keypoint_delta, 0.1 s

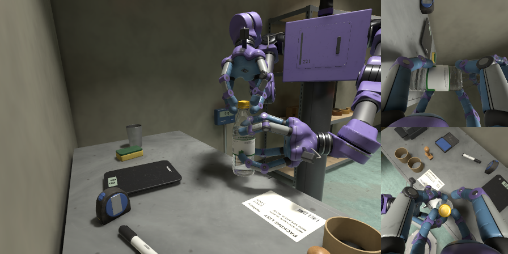R 143 84 572, -14 83 -54, -53 40 75, 55, tips 0 -37 179, 36 0 179, 0 38 179, -36 0 179. L 150 191 580, -96 0 29, -21 -71 -67, 80, tips 0 50 177, 52 0 178, 0 -50 177, -50 0 177. Camera 1173, -1 24 97, 100 5 0

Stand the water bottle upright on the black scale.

R500500501496503505504497492t500505498i491500497m500492497r508500497 L500499500503511510497490490t500487496i476489491m512520493r518513494
